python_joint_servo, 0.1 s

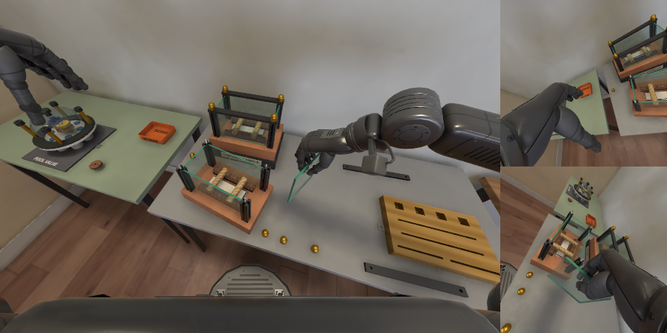R joints 95 67 -87 134 89 -57 14, 340 -149 293, 1 2 -100, 56 83 2, 0, tips 16 39 124, 21 55 126, 5 53 125, -12 50 122, -27 51 109. L joints 86 73 -37 116 85 -106 37, 371 358 473, 0 0 -100, -100 0 0, 96, tips 15 12 123, 21 -106 124, 4 -106 125, -13 -107 122, -28 -104 102. Torso joints 365. Base. Head 0 51. Camera 68 0 651, 62 0 -79, 0 -100 0
right.servo_j([1.662, 1.173, -1.511, 2.338, 1.550, -0.993, 0.236])
right.gripper.move(0.000)
right.move_thumb(0.016, 0.039, 0.124)
right.move_index(0.021, 0.055, 0.126)
right.move_middle(0.005, 0.053, 0.125)
right.move_ring(-0.012, 0.050, 0.122)
right.move_little(-0.027, 0.051, 0.109)
left.servo_j([1.503, 1.267, -0.651, 2.019, 1.486, -1.857, 0.648])
left.gripper.move(0.096)
left.move_thumb(0.015, 0.012, 0.123)
left.move_index(0.021, -0.106, 0.124)
left.move_middle(0.004, -0.106, 0.125)
left.move_ring(-0.013, -0.107, 0.122)
left.move_little(-0.028, -0.104, 0.102)
torso.move(0.365)
base.move(0.000, 0.000, 0.000)
head.move(-0.001, 0.898)

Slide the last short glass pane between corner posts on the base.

right.servo_j([1.756, 0.939, -1.545, 2.239, 1.600, -0.984, 0.254])
right.move_thumb(0.016, 0.054, 0.119)
right.move_index(0.020, 0.044, 0.122)
right.move_middle(0.005, 0.050, 0.123)
right.move_ring(-0.012, 0.047, 0.121)
right.move_little(-0.027, 0.052, 0.109)
left.servo_j([1.515, 1.269, -0.663, 2.017, 1.491, -1.855, 0.648])
torso.move(0.364)
head.move(0.000, 0.897)
